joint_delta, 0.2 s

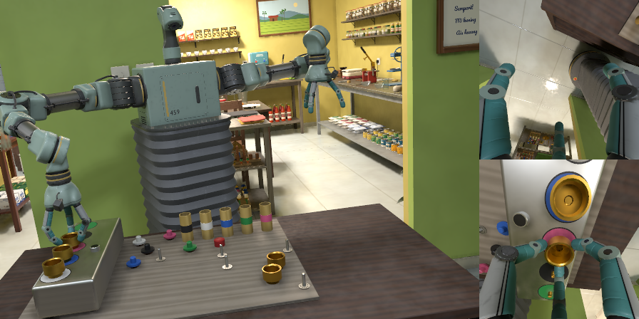R joints 96 71 -116 96 -114 83 -49, 437 -475 127, 0 0 -100, -65 -76 0, 44, tips 0 -30 147, 26 15 147, -25 15 147. L joints 114 88 -89 124 -129 141 -74, 304 439 338, 0 -1 -100, 53 -85 0, 142, tips 0 82 147, 71 -41 147, -71 -41 147. Torso joints 431. Base. Camera 1654 -521 561, -88 41 -23, 44 89 -10

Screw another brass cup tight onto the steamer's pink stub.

R478503530499490513794483t500512496i484491494m514491494 L500500501500500501499500 B500500500
